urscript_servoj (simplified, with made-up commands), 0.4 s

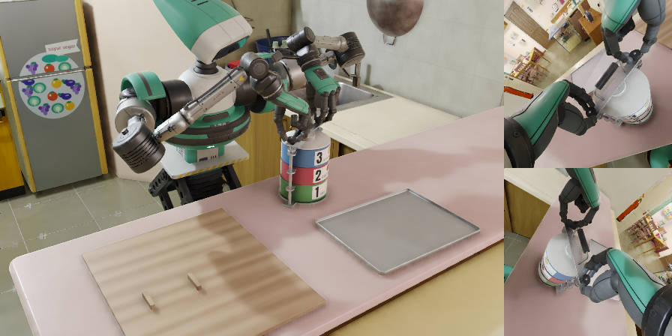R joints 95 24 -56 101 93 -86 3, 428 48 207, -1 0 -100, 26 96 -1, 18, tips 15 31 123, 24 63 125, 6 65 125, -11 42 57, -22 41 52. L joints 148 72 -99 140 94 -92 70, 361 193 206, 0 1 -100, -100 -7 0, 16, tips 16 -29 124, 24 -60 125, 6 -61 124, -10 -43 56, -22 -42 51. Torso joints 227. Base. Camera 1362 -645 701, -76 47 -45, 53 85 -1
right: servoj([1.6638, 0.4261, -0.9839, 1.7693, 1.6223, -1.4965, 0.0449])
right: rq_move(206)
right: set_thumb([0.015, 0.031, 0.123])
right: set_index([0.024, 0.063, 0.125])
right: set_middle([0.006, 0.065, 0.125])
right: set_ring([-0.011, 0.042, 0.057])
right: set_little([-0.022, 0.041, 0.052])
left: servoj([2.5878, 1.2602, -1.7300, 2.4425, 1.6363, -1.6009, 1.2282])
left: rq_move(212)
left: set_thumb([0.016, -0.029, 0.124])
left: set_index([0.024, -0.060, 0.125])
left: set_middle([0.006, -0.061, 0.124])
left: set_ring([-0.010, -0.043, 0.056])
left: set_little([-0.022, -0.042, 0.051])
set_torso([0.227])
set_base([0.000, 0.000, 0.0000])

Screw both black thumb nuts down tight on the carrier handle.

right: servoj([1.6666, 0.4264, -0.9818, 1.7697, 1.6241, -1.4992, 0.0461])
right: rq_move(245)
right: set_thumb([0.015, 0.036, 0.123])
right: set_index([0.023, 0.060, 0.124])
right: set_middle([0.006, 0.060, 0.123])
right: set_ring([-0.011, 0.043, 0.056])
right: set_little([-0.022, 0.042, 0.051])
left: servoj([2.6276, 1.2438, -1.7634, 2.4446, 1.6411, -1.6159, 1.2785])
left: rq_move(251)
left: set_thumb([0.010, -0.045, 0.118])
left: set_index([0.022, -0.049, 0.121])
left: set_middle([0.006, -0.056, 0.122])
